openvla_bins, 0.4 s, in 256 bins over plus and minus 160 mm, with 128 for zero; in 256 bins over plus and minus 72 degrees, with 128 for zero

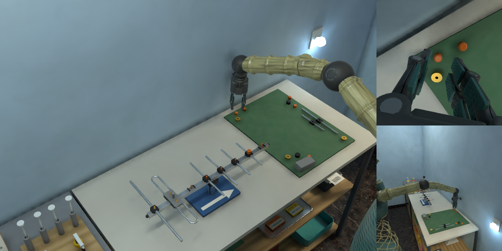R 241 -103 2149, 1 75 66, 99 8 -10, 36. Base. Camera 2231, 0 -75 -67

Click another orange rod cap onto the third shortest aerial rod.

128 127 130 128 128 128 82 128 128 128
